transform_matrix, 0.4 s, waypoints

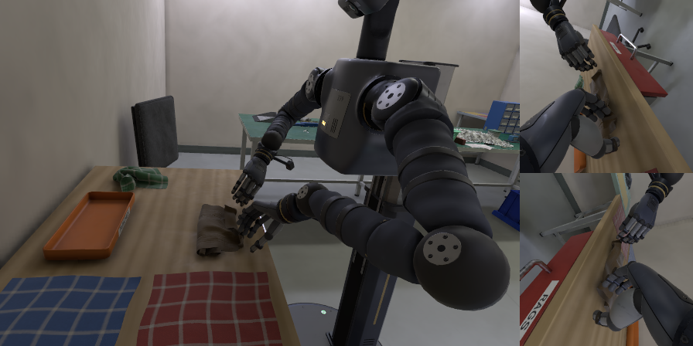R 326 -131 839, 55 0 -83, 8 100 5, 44, tips 15 17 125, 21 76 126, 4 76 125, -12 77 121, -27 79 109. L 327 112 840, 55 -1 -84, -6 100 -5, 44, tips 15 -17 124, 21 -76 125, 4 -76 125, -13 -76 122, -28 -79 109. Base. Camera 460 771 1279, -19 -91 -36, -98 17 9
right matrix: -0.829 0.080 0.553 0.326 0.094 0.996 -0.002 -0.131 -0.551 0.050 -0.833 0.839; gripper: 0.044; thumb: 0.015 0.017 0.125; index: 0.021 0.076 0.126; middle: 0.004 0.076 0.125; ring: -0.012 0.077 0.121; little: -0.027 0.079 0.109
left matrix: -0.833 -0.060 0.550 0.327 -0.076 0.997 -0.006 0.112 -0.548 -0.047 -0.835 0.840; gripper: 0.044; thumb: 0.015 -0.017 0.124; index: 0.021 -0.076 0.125; middle: 0.004 -0.076 0.125; ring: -0.013 -0.076 0.122; little: -0.028 -0.079 0.109
base: 0.000 0.000 0.000

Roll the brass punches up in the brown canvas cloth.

right matrix: -0.961 0.090 0.263 0.347 0.093 0.996 0.001 -0.204 -0.262 0.026 -0.965 0.881; gripper: 0.045; index: 0.021 0.077 0.126; middle: 0.004 0.077 0.125
left matrix: -0.963 -0.072 0.259 0.351 -0.074 0.997 0.005 0.197 -0.259 -0.014 -0.966 0.883; thumb: 0.015 -0.018 0.124; middle: 0.004 -0.077 0.125; little: -0.028 -0.078 0.109
